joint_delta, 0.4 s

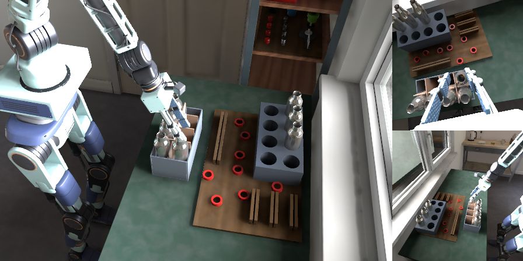R joints 25 20 18 137 68 -1 -80, 470 -43 218, 42 2 -91, 5 -100 0, 45. Torso joints 453. Base. Camera 669 -811 1101, -13 65 -75, 98 21 1

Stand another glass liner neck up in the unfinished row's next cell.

R228480223463395590654500 B500500500
